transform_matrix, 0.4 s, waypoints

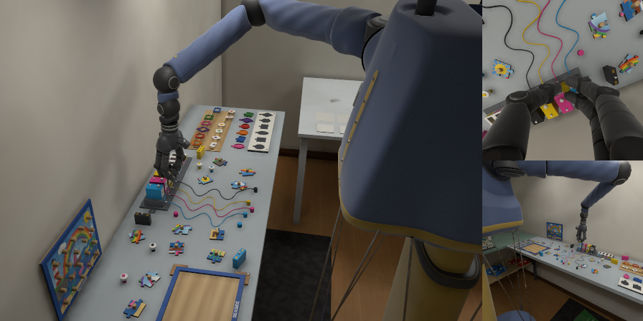R 737 -284 934, 2 5 -100, 46 89 5, 4, tips 0 -13 176, 15 13 178, -15 14 178. Base. Camera 265 1012 1842, 14 -84 -53, -99 -17 1
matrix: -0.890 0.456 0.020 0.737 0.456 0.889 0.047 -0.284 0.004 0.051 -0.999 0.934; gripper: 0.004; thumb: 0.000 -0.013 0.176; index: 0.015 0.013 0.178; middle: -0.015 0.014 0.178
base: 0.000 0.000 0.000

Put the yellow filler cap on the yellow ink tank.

matrix: -0.878 0.479 0.022 0.780 0.479 0.877 0.045 -0.352 0.002 0.050 -0.999 0.934; gripper: 0.000; thumb: 0.000 -0.007 0.174; index: 0.015 0.009 0.176; middle: -0.015 0.009 0.176
